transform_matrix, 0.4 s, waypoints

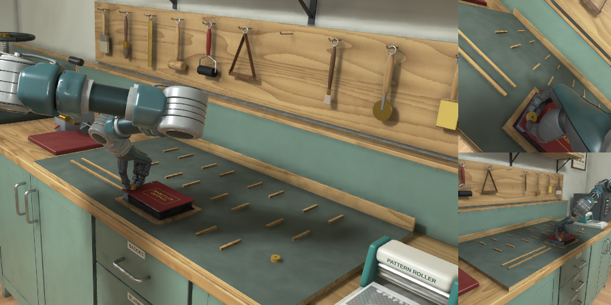R 434 -242 70, 2 1 -100, 95 -31 2, 14, tips 15 34 124, 24 62 125, 7 63 126, -10 43 56, -22 42 51. Base. Camera -762 -842 612, 92 24 -31, 28 -96 6
matrix: 0.307 0.951 0.024 0.434 0.952 -0.307 0.007 -0.242 0.014 0.020 -1.000 0.070; gripper: 0.014; thumb: 0.015 0.034 0.124; index: 0.024 0.062 0.125; middle: 0.007 0.063 0.126; ring: -0.010 0.043 0.056; little: -0.022 0.042 0.051
base: 0.000 0.000 0.000

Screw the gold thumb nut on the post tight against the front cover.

matrix: 0.935 0.354 0.011 0.436 0.354 -0.935 -0.018 -0.240 0.004 0.021 -1.000 0.071; gripper: 0.000; thumb: 0.017 0.045 0.120; index: 0.023 0.059 0.124; middle: 0.006 0.054 0.122; little: -0.021 0.042 0.051
